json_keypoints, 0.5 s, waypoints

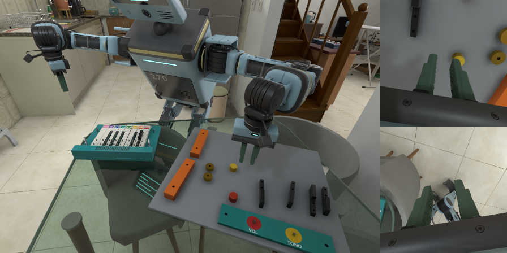R 419 -352 136, -1 0 -100, -47 -88 0, 32. L 471 468 82, -1 -1 -100, 13 -99 1, 20. Base. Camera 940 481 479, -77 -33 -55, -41 91 2
{"right": {"points": [419.8, -351.5, 256.3, 431.3, -328.6, 136.2, 406.8, -374.5, 136.4]}, "left": {"points": [472.0, 469.3, 201.9, 473.2, 447.7, 82.1, 468.1, 487.8, 81.6]}, "base": [0.0, 0.0, 0.000]}

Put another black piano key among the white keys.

{"right": {"points": [419.9, -351.3, 256.4, 431.5, -328.6, 136.3, 406.9, -374.4, 136.5]}, "left": {"points": [475.7, 654.5, 187.2, 473.8, 634.1, 67.2, 474.6, 674.5, 67.1]}, "base": [0.0, 0.1, 0.000]}
